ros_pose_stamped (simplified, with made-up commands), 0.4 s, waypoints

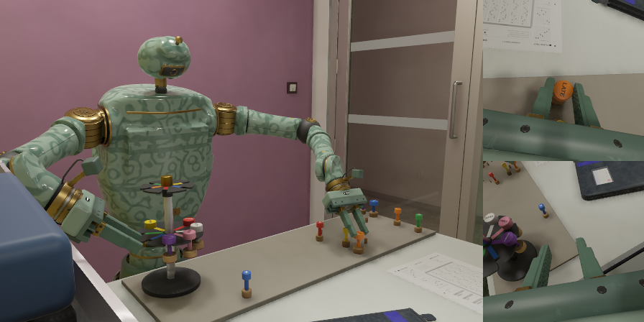R 658 -316 192, 27 76 -60, 94 -34 0, 36. L 662 308 72, 69 -18 -70, -25 -97 0, 27. Base. Camera 1327 -560 458, -80 58 -18, 59 81 -1
right_pose: {position: {x: 0.6576, y: -0.3164, z: 0.1915}, orientation: {x: -0.731, y: -0.514, z: -0.365, w: 0.260}}
right_gripper: {position: 0.0364}
left_pose: {position: {x: 0.6615, y: 0.3079, z: 0.0716}, orientation: {x: 0.913, y: -0.118, z: 0.386, w: 0.050}}
left_gripper: {position: 0.0265}
base: {forward: 0.0000, left: 0.0000, turn_left: 0.000}

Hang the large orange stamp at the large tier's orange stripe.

left_pose: {position: {x: 0.6534, y: 0.2940, z: 0.0869}, orientation: {x: 0.912, y: -0.126, z: 0.386, w: 0.053}}
left_gripper: {position: 0.0245}
base: {forward: 0.0000, left: 0.0002, turn_left: 0.000}
